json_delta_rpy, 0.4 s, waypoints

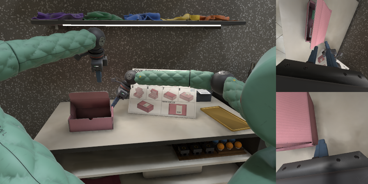R 974 20 70, 11 57 -82, 96 -28 -6, 0. L 847 122 286, 39 -13 -91, 86 -29 41, 28. Base. Camera -30 325 505, 86 -41 -32, -43 -90 0

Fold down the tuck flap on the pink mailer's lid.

{"right": {"position": {"x": 0.7, "y": 3.4, "z": -3.7}, "rotation": {"roll": -0.1, "pitch": 0.0, "yaw": -0.1}}, "left": {"position": {"x": -12.3, "y": 4.3, "z": -11.2}, "rotation": {"roll": -1.4, "pitch": -3.7, "yaw": 0.0}, "grip": 0.28}, "base": {"forward": 0.0, "left": 0.1, "turn_left": 0.0}}
